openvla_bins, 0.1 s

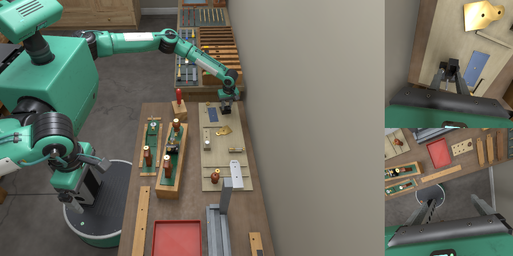R -268 151 657, 1 65 76, -12 75 -65, 110. L 199 -127 1501, 1 66 75, -98 14 -12, 33. Base. Camera 1116, -1 -65 -76

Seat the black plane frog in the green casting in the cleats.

128 128 128 128 128 128 255 128 128 128 128 128 128 0 128 128 128
